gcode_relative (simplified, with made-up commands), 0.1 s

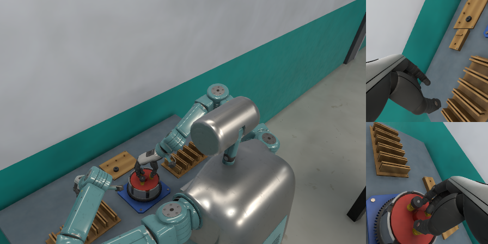R 420 32 125, 0 0 -100, 76 65 0, 29, tips 15 24 125, 24 74 126, 5 63 123. L 429 332 203, 7 26 -96, -97 25 0, 21, tips 15 -22 125, 15 -72 126, 6 -43 74. Base. Camera -262 653 1142, 50 -61 -62, -72 -69 9

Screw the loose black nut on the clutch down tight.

T1 G91 G1 X-6.5 Y9.9 Z0.2 A0.0 B0.0 C0.0 S26.5
T1 M100 (index) -0.5 -1.1 -0.3
T1 M100 (middle) 0.7 1.8 -0.2
